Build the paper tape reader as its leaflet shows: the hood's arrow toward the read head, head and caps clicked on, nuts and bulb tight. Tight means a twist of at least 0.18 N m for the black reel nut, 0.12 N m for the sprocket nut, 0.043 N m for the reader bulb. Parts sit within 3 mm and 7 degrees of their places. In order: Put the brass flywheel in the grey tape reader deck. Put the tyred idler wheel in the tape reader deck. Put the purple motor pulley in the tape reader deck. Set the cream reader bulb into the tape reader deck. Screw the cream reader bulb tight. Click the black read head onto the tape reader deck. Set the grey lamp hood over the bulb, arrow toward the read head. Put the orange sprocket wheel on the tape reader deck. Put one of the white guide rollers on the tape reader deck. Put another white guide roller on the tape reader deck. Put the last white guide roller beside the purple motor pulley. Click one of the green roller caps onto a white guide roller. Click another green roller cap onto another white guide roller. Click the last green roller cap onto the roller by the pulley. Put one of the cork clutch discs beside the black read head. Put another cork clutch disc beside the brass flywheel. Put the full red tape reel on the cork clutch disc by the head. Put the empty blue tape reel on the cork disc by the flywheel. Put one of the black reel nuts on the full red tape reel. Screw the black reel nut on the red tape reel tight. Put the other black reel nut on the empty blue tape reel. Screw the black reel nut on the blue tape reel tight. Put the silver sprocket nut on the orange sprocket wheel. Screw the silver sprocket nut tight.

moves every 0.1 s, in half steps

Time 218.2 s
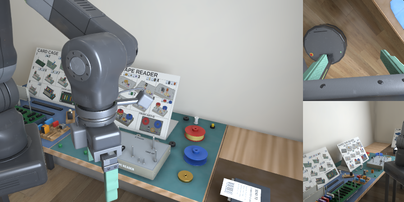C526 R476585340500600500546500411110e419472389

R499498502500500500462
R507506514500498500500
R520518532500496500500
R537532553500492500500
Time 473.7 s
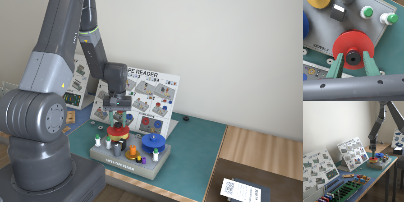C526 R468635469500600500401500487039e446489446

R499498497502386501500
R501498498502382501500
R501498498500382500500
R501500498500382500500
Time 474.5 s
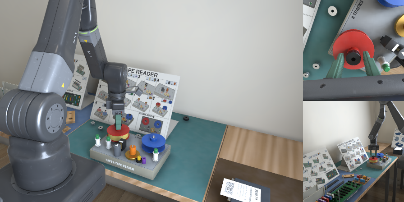C526 R468634469500600500529500404039e446489445

R501500498500382500500
R501500498500382500500
R499498497500382500500
R498498499500382500500
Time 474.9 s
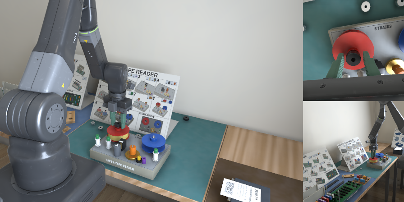C526 R468635469500600500592500461039e446489446

R498498499500382500500
R501500498500382500500
R501498498500382500500
R499498497500382500500
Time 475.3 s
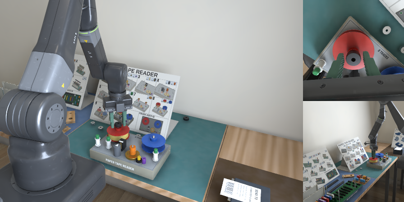C526 R468635469500600500589500546039e446489446

R499498497502382501500
R499500497502382501500
R501500498500382500500
R501498498500382500500
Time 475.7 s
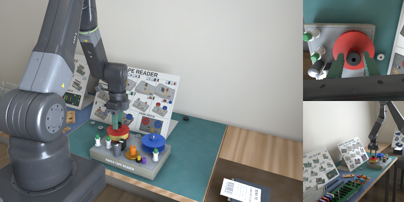C526 R468635469500600500533500595039e446489446

R500498500500382500500
R498498499500382500500
R499500497500382500500
R499500497502388501461
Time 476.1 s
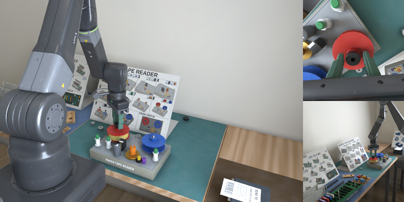C526 R468634469500600500439500579039e446489446

R501498498502418501500
R501498498500454500500
R501498498500480500500
hold
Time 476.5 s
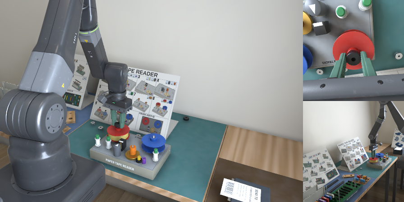C526 R468634469499600500412500548029e446489445

hold
hold
hold
R499500497501546498500
R499500497501592498500
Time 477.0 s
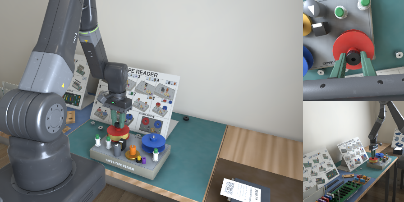C526 R468634469500600500419500558029e446489445

R499500497500612500500
R499500497500612500500
R499500497500612500500
R499500497500612500500
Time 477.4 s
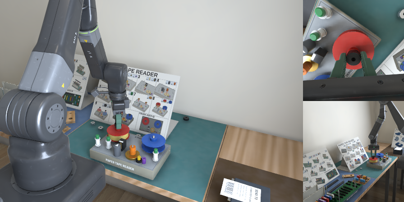C526 R468634469500600500488500599029e446489445

R499500497500612500500
R498500499500612500500
R498500499500612500500
R498500499500612500500
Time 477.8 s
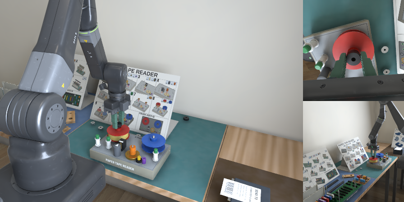C526 R468635469500600500565500576029e446489446

R498500499499612502500
R498500499499612502500
R498500499500612500500
R498500499500612500500
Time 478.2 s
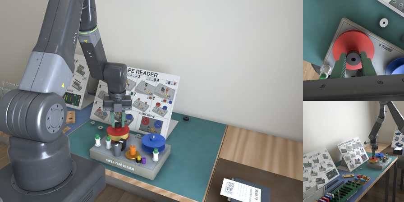C526 R468635469500600500600500504029e446489446

R498500499500612500500
R498500499500612500500
R498500499500612500500
R501500498500612500500
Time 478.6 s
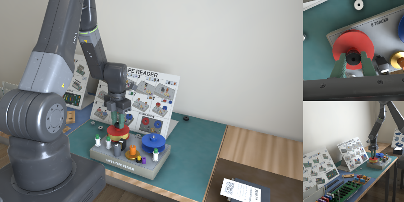C526 R468635469500600500577500436029e446489446

R501500498500612500500
R499500497500612500500
R498500499500612500500
R498500499500612500500
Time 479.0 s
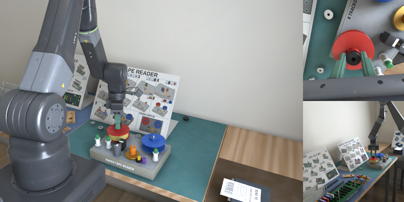C526 R468635469500600500505500400029e446489446

R499500497500612500500
R499500497500612500500
R499500497500612500500
R499500497500612500500
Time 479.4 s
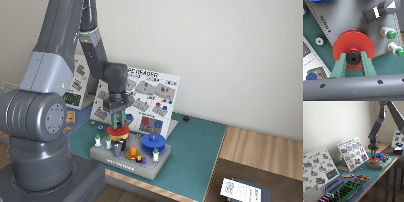C526 R468635469500600500423500436029e446489446

R499500497500612500500
R499500497500606500510
R499500497500566500500
R499500497500524500500
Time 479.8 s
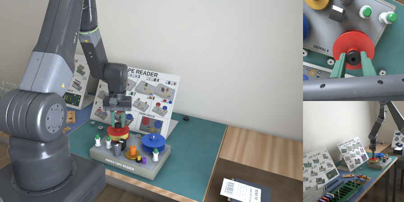C526 R468635469500600500400500500029e446489446

hold
R500498500500492500500
R500498500500452500500
R501498498500408500500
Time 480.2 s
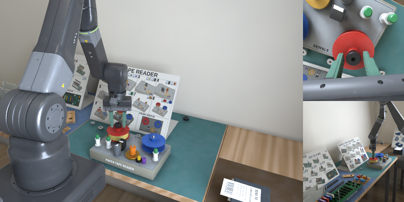C526 R468635469500600500401500488039e446489446

R499500497500386500500
R499500497502382501500
R499498497502382501500
R501498498500382500500
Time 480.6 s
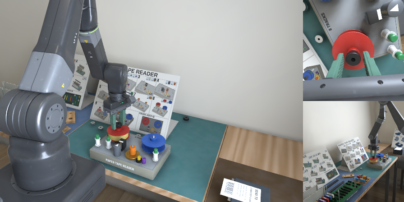C526 R468635469500600500444500417039e446489446

R500498500500382500500
R500500500500382500500
R499498497500382500500
R499498497500382500500
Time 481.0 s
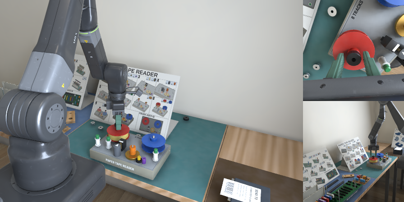C526 R468635469500600500528500404039e446489446

R499498497502382501500
R501500498500382500500
R501500498500382500500
R498500499500382500500
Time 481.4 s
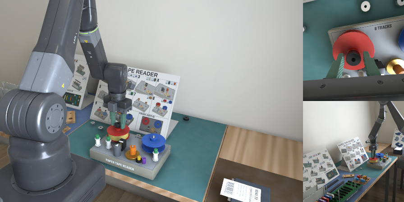C526 R468635469500600500592500460039e446489446

R499498497500382500500
R499498497500382500500
R501498498500382500500
R501500498500382500500
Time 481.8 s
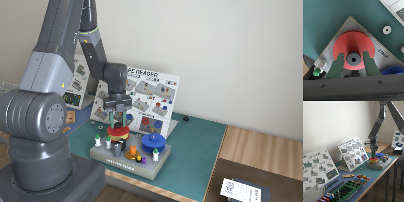C526 R468635469500600500589500545039e446489446

R501500498502382501500
R499498497502382501500
R499498497500382500500
R498498499500382500500
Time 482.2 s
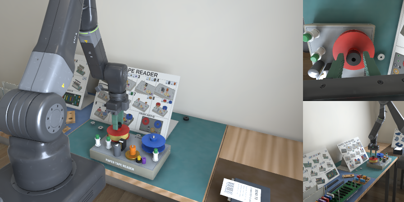C526 R468635469500600500534500594039e446489446

R500500500500382500500
R501498498500382500500
R499498497502382501500
R499498497502388501461
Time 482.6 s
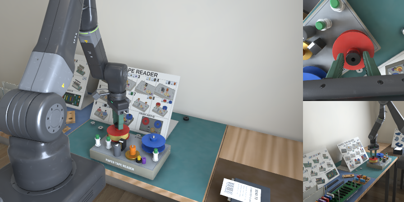C526 R468635469500600500449500586039e446489446

R501500498500418500500
R501500498500454500500
R498498499500480500500
hold
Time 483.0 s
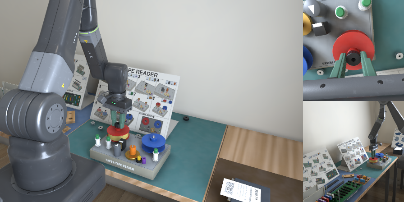C526 R468635469500600500413500549029e446489446

hold
hold
hold
R501500498501550498500
R501500498501600498500
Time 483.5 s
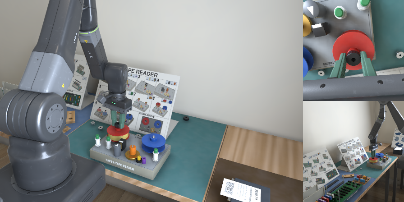C526 R468635469500600500420500560029e446489446

R499500497500620500500
R498500499500620500500
R498500499500620500500
R499500497500620500500
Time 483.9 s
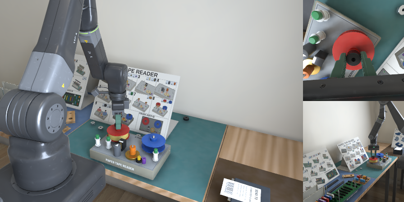C526 R468635469500600500496500600029e446489446

R499500497500620500500
R499500497500620500500
R499500497500620500500
R499500497500620500500
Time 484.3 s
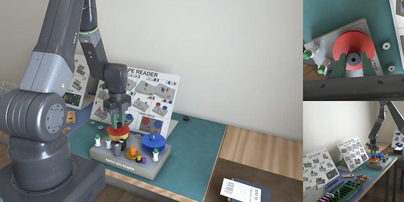C526 R468635469500600500575500566029e446489446

R499500497498620499500
R499500497500620500500
R499500497500620500500
R499500497500620500500
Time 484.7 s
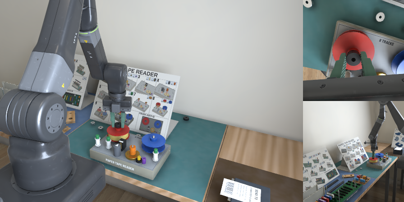C526 R468635469500600500600500495029e446489446

R499500497500620500500
R499500497500620500500
R499500497500620500500
R499500497500620500500
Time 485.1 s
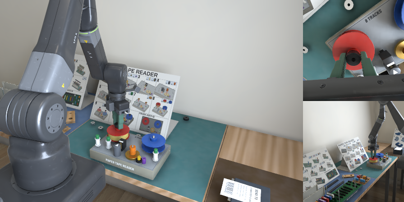C526 R468635469500600500559500419029e446489446

R499500497500622500500
R499500497500622500500
R499500497500620500500
R499500497500620500500
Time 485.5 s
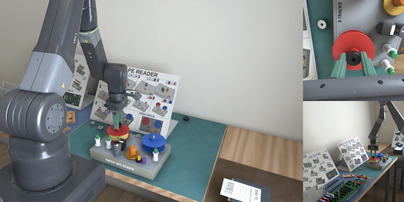C526 R468635469500600500463500407029e446490446

R498500499500620500500
R498500499500620500500
R498500499500620500500
R498500499500612500510
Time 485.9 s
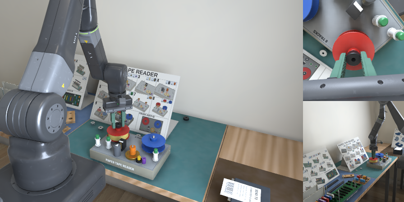C526 R468635469500600500405500470029e446490446

R499500497500570500500
R499500497500526500500
hold
R500498500500492500500
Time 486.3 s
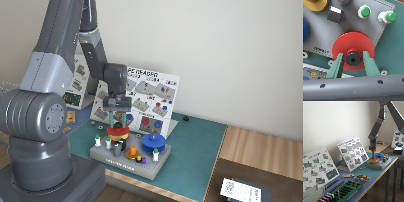C526 R468635469500600500400500501039e446490446

R500498500500454500500
R501498498500414500500
R499498497500396500500
R499498497502392501500
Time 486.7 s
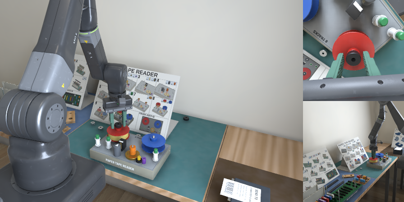C526 R468635469500600500413500451039e446490446

R500500500502390501500
R501500498500390500500
R499498497500390500500
R499498497500392500500
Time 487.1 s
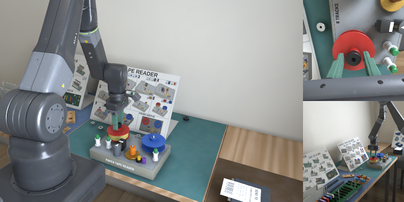C526 R468635469500600500476500403039e446490446

R501498498500392500500
R501500498500390500500
R499500497500390500500
R499498497500390500500
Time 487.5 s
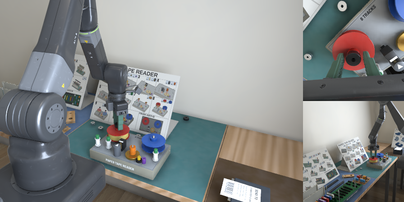C526 R469635469500600500545500411039e446490446

R498498499500390500500
R500498500500392500500
R501500498500392500500
R501500498500390500500
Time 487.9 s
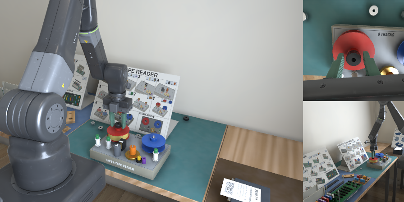C526 R468635469500600500598500480039e446490446

R499498497500390500500
R499498497500390500500
R499498497502392501500
R501500498502392501500
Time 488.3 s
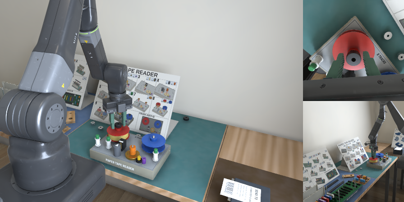C526 R468635469500600500582500558039e446490446

R501498498500390500500
R498498499501396498461
R498498499501424498500
R499500497500456500500
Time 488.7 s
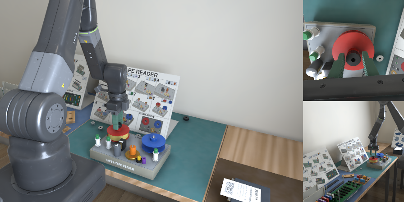C526 R468635469500600500524500597029e446490446

R501500498500480500500
hold
hold
hold
hold
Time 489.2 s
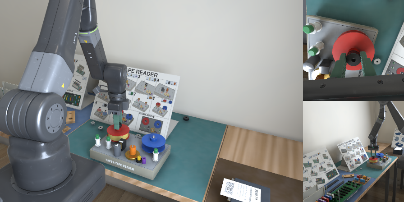C526 R468635469500600500515500599029e446490446

R501500498500544500500
R501500498500588500500
R501500498500604500500
R501500498500604500500
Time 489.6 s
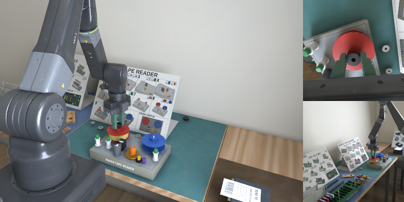C526 R468635469500600500569500573029e446490446

R501500498500604500500
R501500498500604500500
R499500497500604500500
R499500497500604500500
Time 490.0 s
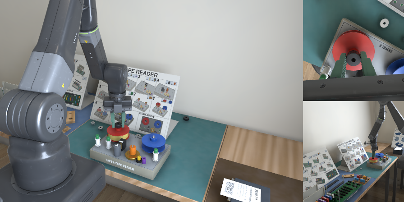C526 R468635469500600500600500504029e446490446

R499500497500604500500
R499500497500602500500
R499500497500584500500
R499500497500566500500
